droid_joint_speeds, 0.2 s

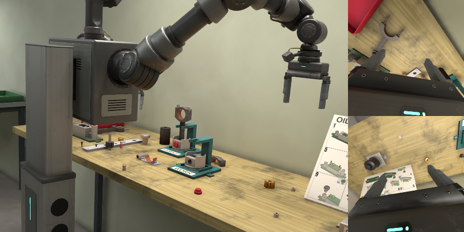R joints -20 137 -3 84 -63 47 103, 432 -619 1203, 0 0 -100, 0 100 0, 110. L joints 116 48 -133 87 -70 20 -19, 532 463 1012, -5 -1 -100, 58 -81 -2, 105. Torso joints 779. Base. Camera -614 -1233 1343, 64 75 -18, 76 -64 6

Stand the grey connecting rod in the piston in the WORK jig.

[0.00, -0.01, 0.00, 0.01, 0.00, -0.01, 0.00, 0.00, -0.30, 0.21, 0.06, -0.28, 0.02, -0.14, -1.13, 0.05, 0.005, 0.000, 0.000, 0.00]
